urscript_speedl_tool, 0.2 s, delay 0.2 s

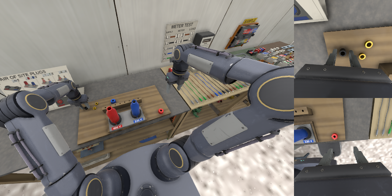R 158 429 403, 0 100 0, 94 0 34, 63. L -476 637 413, 0 100 0, 98 0 18, 36. Base. Camera 677, 0 78 62, 100 0 0

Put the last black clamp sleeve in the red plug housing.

speedl(in_tool([0.000, 0.000, 0.000, 0.00, 0.00, 0.00]), a=5) # right
rq_move(110) # right
speedl(in_tool([0.000, 0.000, 0.000, 0.00, 0.00, 0.00]), a=5) # left
rq_move(248) # left
set_base([0.000, 0.000, 0.00])
